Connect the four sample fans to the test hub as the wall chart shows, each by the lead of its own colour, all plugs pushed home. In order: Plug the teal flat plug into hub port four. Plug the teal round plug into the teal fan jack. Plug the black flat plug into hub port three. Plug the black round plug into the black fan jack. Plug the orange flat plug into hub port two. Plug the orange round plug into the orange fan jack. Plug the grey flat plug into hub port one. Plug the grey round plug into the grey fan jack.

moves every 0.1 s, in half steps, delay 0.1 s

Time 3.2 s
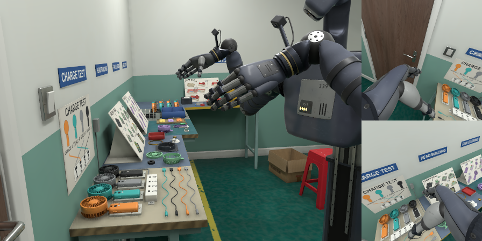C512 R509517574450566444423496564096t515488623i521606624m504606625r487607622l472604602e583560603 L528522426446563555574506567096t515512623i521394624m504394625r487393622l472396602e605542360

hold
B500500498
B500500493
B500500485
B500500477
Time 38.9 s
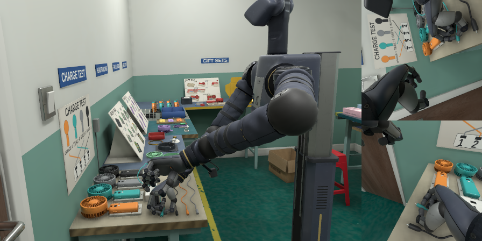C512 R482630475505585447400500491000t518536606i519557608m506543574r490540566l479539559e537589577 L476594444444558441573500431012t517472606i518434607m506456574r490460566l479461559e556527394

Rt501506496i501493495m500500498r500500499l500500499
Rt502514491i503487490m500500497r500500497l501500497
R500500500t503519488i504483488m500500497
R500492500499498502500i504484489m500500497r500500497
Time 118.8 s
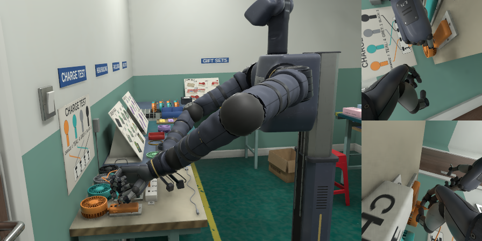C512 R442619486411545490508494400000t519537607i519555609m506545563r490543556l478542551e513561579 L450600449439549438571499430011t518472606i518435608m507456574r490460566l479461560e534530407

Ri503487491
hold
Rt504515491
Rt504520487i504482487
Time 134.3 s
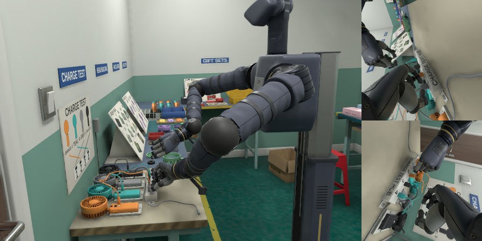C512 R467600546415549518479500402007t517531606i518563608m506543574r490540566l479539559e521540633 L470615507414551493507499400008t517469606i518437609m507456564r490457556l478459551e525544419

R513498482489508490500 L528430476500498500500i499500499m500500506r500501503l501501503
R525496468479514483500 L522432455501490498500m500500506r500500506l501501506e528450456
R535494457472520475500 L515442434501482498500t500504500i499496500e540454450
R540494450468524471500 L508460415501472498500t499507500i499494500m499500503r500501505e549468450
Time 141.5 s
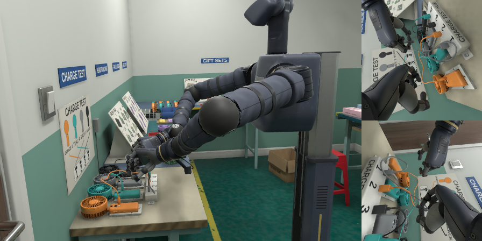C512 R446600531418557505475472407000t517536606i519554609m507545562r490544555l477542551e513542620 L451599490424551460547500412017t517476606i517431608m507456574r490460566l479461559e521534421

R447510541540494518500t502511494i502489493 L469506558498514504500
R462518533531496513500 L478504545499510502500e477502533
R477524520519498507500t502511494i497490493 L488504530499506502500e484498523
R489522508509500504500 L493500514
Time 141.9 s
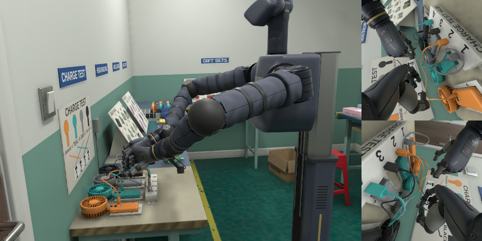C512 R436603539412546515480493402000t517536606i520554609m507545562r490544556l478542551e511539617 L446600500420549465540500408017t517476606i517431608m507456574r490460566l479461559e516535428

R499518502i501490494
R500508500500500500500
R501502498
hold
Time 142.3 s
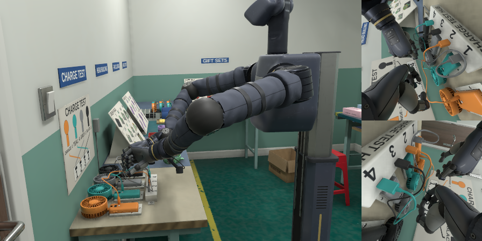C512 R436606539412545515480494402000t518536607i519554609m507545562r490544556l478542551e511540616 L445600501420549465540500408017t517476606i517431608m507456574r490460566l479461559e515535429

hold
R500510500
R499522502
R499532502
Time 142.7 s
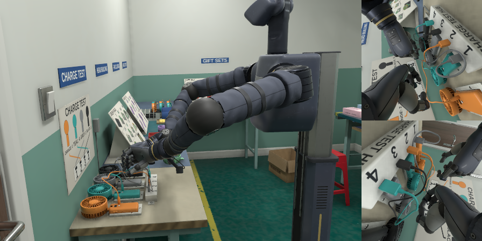C512 R436608539412545515480494402000t518536606i519554609m507545562r490544556l478542551e512542616 L445600501420549465540500408017t517476606i517431608m507456574r490460566l479461559e515535429

R498536499e500520487
R500534500e500520487
R501528498
R500522500
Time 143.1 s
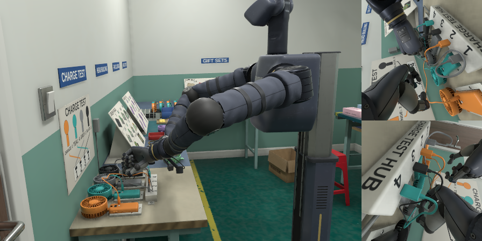C512 R436616539412545515480494402000t518536606i519554609m507545562r490544556l478542551e512547614 L445600501420549465540500408017t517476606i517431608m507456574r490460566l479461559e515536429

R500516500 L502500501
hold
R500502500
R500500500
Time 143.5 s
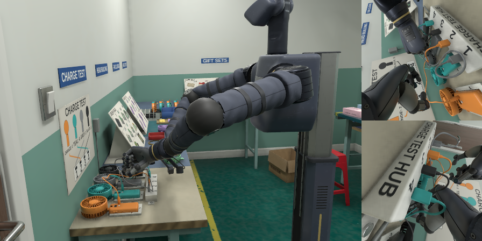C512 R436618539412545515480494402000t518536606i519554609m507545562r490544556l478542551e513549613 L446600501420549465540500408017t517476606i517431608m507456574r490460566l479461559e515536429

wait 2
R502502501500502500500
R502506501501502498500
R501508498500500496500
R501506498498500495500
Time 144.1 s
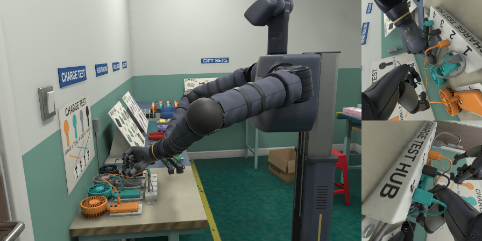C512 R436618539412546516479494402000t518536606i519554609m507545562r490544556l478542551e513549613 L446600501420549465540500408017t517476606i517431608m507456574r490460566l479461559e515536429

R505506498497500492500t502513493i503487492
R508506497498500490500t502515491i503485490
R511506496499500488500t503517490i504484488
R512508495499500488500t503519488i504482486
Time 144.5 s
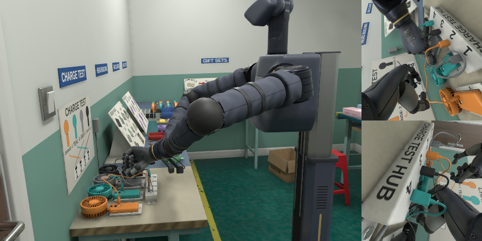C512 R436619539415550516479494403000t517536606i519554609m507545562r490544556l478542551e512548613 L446600501420549465540500408017t517476606i517431608m507456574r490460566l479461559e515536429

R511508496t504521486i505480484
Rt504522486i505479483
R507508499
hold
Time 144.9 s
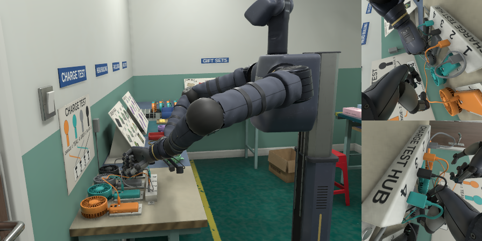C512 R437619538417554516478494403000t515537606i519555609m507545562r490544556l478542551e512547612 L446600501420549465540500408017t517476606i517431608m507456574r490460566l479461559e515536429

hold
hold
hold
hold
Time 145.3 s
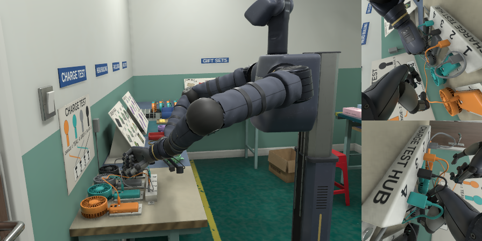C512 R437619538417554516478494403000t515537607i519555609m507545562r490544556l478542551e512547612 L446600501420549465540500408017t517476606i517431608m507456574r490460566l479461559e515536429

hold
hold
hold
R504510500
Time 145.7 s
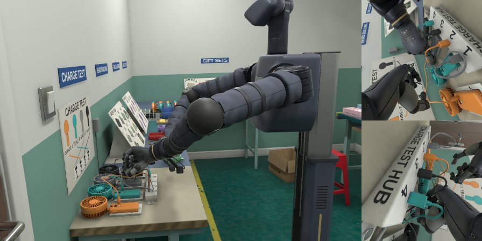C512 R437619538417554516478494403000t515537607i519554609m507545562r490544556l478542551e512547612 L446600501420549465540500408017t517476606i517431608m507456574r490460566l479461559e515536429

R506512501
R509516500
R508518502
R508520502
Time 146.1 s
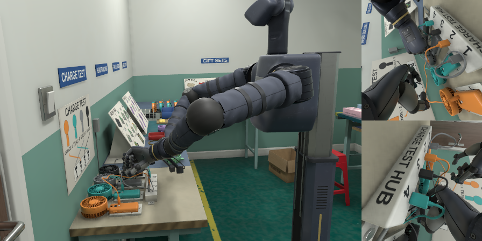C512 R437620538417554515478494403000t514537607i518555609m507545562r490544556l478542551e512548612 L446600501420549465540500408017t517476606i517431608m507456574r490460566l479461559e515536429

R508520502
R508516502
hold
hold
R504508500t506520487i505480484m500500501r500499501l500500501
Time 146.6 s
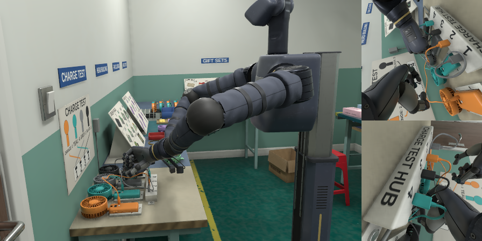C512 R437621538417554515478494403000t514537607i518555610m507545562r490544556l478542551e512548612 L446600501420549465540500408017t517476606i517431608m507456574r490460566l479461559e515536429

R502502501t504510494i502490491m500499505r500498504l500500503
R502500501t503499499i500503497m500498508r500497507l501498506
R504500500t502494500i498508498m500500507r500498508l501497507
Rt502493501i493509499m500500506 L509494495501500498500
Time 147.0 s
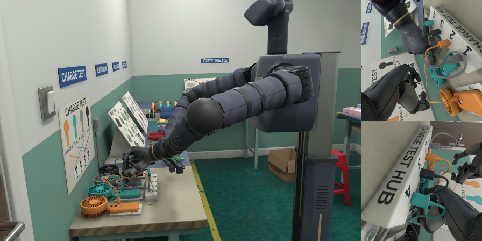C512 R437620538418555515478494403000t516537606i524555608m507544567r490541559l478541554e512548612 L446600501420549465540500408017t517476606i517431608m507456574r490460566l479461559e515536429

R500498500t501494501m500500505r500499503 L520490492
Rt500498500i499502500r500500502l500500502 L534484485501498498500
R501498498 L546480483502496496500
R506492496i500499500 L554476482503496495500
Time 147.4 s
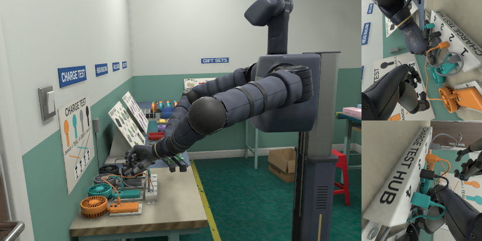C512 R438621538418555515478495403008t518531607i518564608m507543574r490540566l479539559e512547613 L451598499421550465540500409017t517476606i517431608m507456574r490460566l479461559e518534424

R512484497 L557474479503496495500e520478468
R521472499e497472514 L557474479502496496500
R530458502e496458518 L556474481502496496500
R539440510 L556474481503496495500
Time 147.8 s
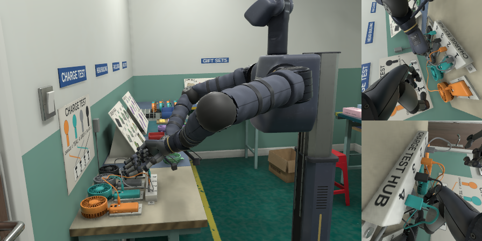C512 R441616538418555515479494402007t518531606i518563608m507543574r490540566l479539560e511542615 L464592494424554464543500410017t517476606i517431608m507456574r490460566l479461559e523530417

R548428517 L556476481501496494500
R557424530501502498500 L556476481500496496500
R563426544502504496500e523436558 L551476483502496496500
R568434556504508497500e529438559 L537482487
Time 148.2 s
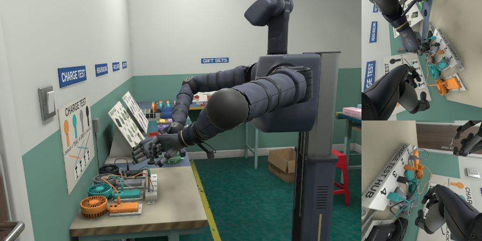C512 R453600543418555516478495403007t518531606i518563608m507543574r490540566l479539560e515529627 L476587490427557463545500411017t517476606i517431608m507456574r490460566l479461559e529528410

R573446565504510495500 L524490492501498498500
R572454566504510495500 L512496495
R568458562504510495500 L503498499
R552470548504508497500
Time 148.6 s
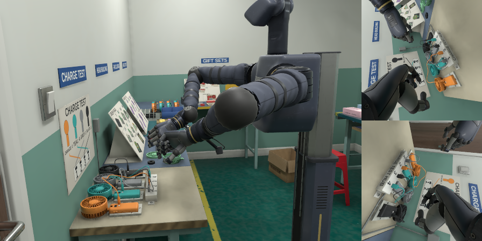C512 R469588557421557523471498404007t518531606i518563608m507543574r490540566l479539560e525520640 L481585488428558462546500411017t517476606i517431608m507456574r490460566l479461559e531527409

R533480532504506497500e534502535
R514490516
hold
hold
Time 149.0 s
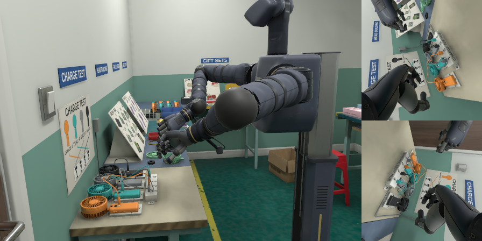C512 R475585563423558526468500405007t518531606i518563608m507543574r490540566l479539560e529521645 L481585488428558462546500411017t517476606i517431608m507456574r490460566l479461559e531527409

hold
hold
hold
hold
L501500503
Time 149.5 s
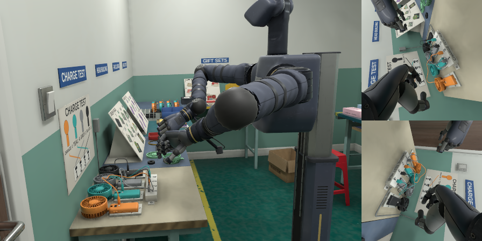C512 R475585563423558526468500405007t518531606i518563608m507543574r490540566l479539560e529521645 L481585488428558462546500411017t517476606i517431608m507456574r490460566l479461559e531528409

hold
hold
hold
hold
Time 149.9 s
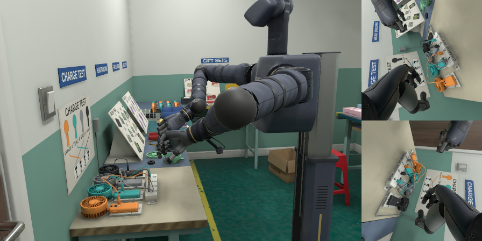C512 R475585563423558526468500405007t518531606i518563608m507543574r490540566l479539560e529521645 L481585488428558462546500411017t517476606i517431608m507456574r490460566l479461559e531528409

hold
hold
hold
hold
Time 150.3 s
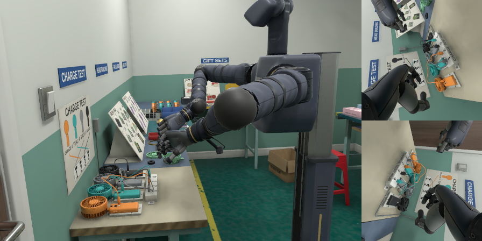C512 R475585563423558526468500405007t518531606i518563608m507543574r490540566l479539560e529521645 L481585488428558462546500411017t517476606i517431608m507456574r490460566l479461559e531528409

hold
hold
hold
hold
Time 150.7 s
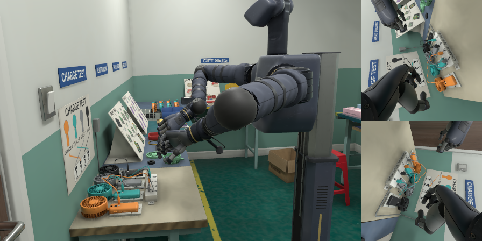C512 R475585563423558526468500405007t518531606i518563608m507543574r490540566l479539560e529521645 L481585488428558462546500411017t517476606i517431608m507456574r490460566l479461559e531528409

done
